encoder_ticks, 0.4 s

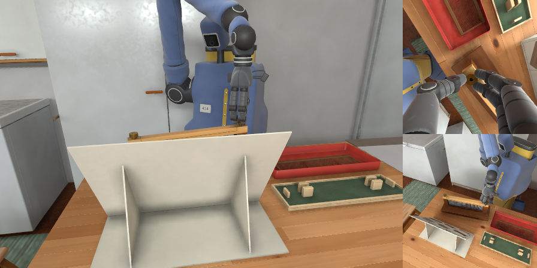R joints 161 -4 -122 113 -24 52 -142, 482 211 1042, 0 -1 -100, 100 0 0, 14, tips 0 -19 176, 15 19 177, -15 17 177. Torso joints 450. Base. Camera 1318 403 1283, -87 -36 -33, -37 93 -2
3878,2007,665,3336,1774,2634,436,14,0,-19,176,15,19,177,-15,17,177,450,0,0,2048

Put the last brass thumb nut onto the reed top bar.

3838,2025,709,3332,1696,2624,777,0,0,-4,170,15,5,173,-15,6,174,450,0,0,2048
